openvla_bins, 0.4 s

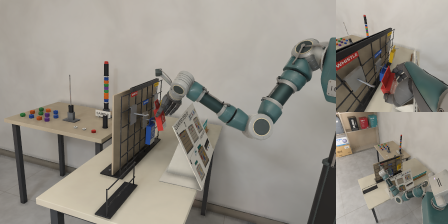R -35 0 1123, -53 75 39, 25 -30 92, 50, tips 15 15 124, 21 80 125, 4 81 125, -12 75 121, -28 77 109. Base. Camera 623, 7 -95 -29

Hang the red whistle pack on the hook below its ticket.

117 150 119 125 134 130 95 128 128 128 128 128 128 128 128 128 128 128 128 128 128 128 128 128 128
